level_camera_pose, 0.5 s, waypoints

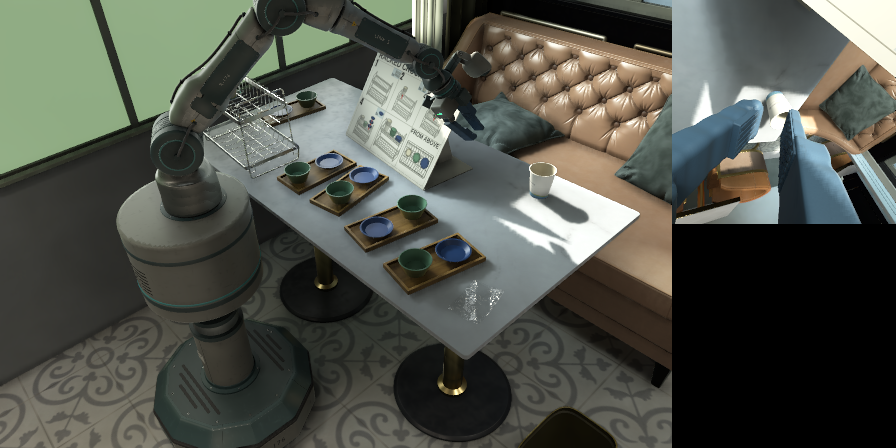R 318 760 1350, 58 81 6, 56 -45 69, 22. Base. Camera 1717, -4 62 79, 100 7 0
R579690587558581506556455569022 B500500500

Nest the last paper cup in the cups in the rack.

R619709575568574504555446563022
